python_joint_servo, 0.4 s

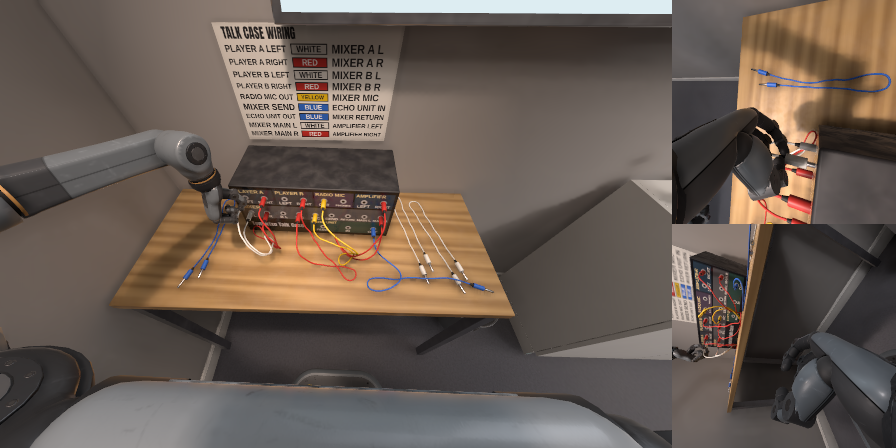R joints -53 24 -25 74 -28 68 129, 88 -146 736, 21 96 19, 87 -9 -49, 13, tips 17 26 108, 26 67 109, 6 44 75, -13 41 67. L joints 56 82 -66 94 -82 75 -25, 539 283 960, 40 -52 -75, 55 -52 65, 0, tips 12 -38 106, 24 -53 109, 6 -45 66, -13 -42 59. Torso joints 693. Base. Head 2 52. Camera 126 3 1441, 61 2 -79, 3 -100 0
right.servo_j([-0.924, 0.411, -0.436, 1.288, -0.492, 1.179, 2.244])
right.gripper.move(0.013)
right.move_thumb(0.017, 0.026, 0.108)
right.move_index(0.026, 0.067, 0.109)
right.move_middle(0.006, 0.044, 0.075)
right.move_ring(-0.013, 0.041, 0.067)
left.servo_j([0.975, 1.440, -1.151, 1.643, -1.437, 1.301, -0.430])
left.gripper.move(0.000)
left.move_thumb(0.012, -0.038, 0.106)
left.move_index(0.024, -0.053, 0.109)
left.move_middle(0.006, -0.045, 0.066)
left.move_ring(-0.013, -0.042, 0.059)
torso.move(0.693)
base.move(0.000, 0.000, 0.000)
head.move(0.034, 0.909)

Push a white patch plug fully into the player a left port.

right.move_thumb(0.018, 0.025, 0.108)
right.move_index(0.025, 0.066, 0.109)
right.move_ring(-0.013, 0.041, 0.066)
left.servo_j([0.967, 1.453, -1.146, 1.654, -1.431, 1.291, -0.446])
left.gripper.move(0.016)
left.move_thumb(0.017, -0.024, 0.108)
left.move_index(0.026, -0.066, 0.109)
left.move_middle(0.006, -0.044, 0.075)
left.move_ring(-0.013, -0.041, 0.067)
head.move(0.032, 0.909)
